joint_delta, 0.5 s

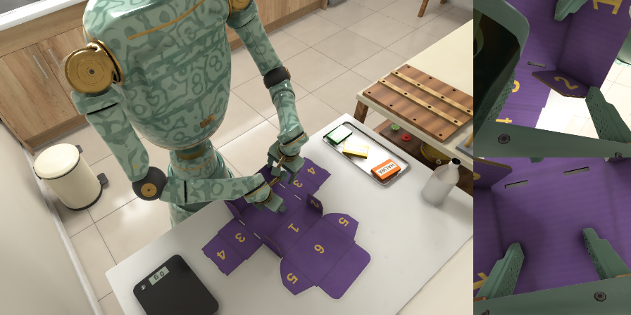R joints 33 10 -63 71 68 -70 -25, 393 29 18, 1 43 -90, 100 -1 0, 69. L joints 27 14 -45 91 83 -133 5, 357 107 78, -19 1 -98, -98 0 19, 82. Torso joints 418. Base. Camera 768 -446 1001, -48 42 -77, 72 69 -7

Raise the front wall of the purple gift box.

R501506498519504482518501 L522484514457410576416498 T498 B500500500
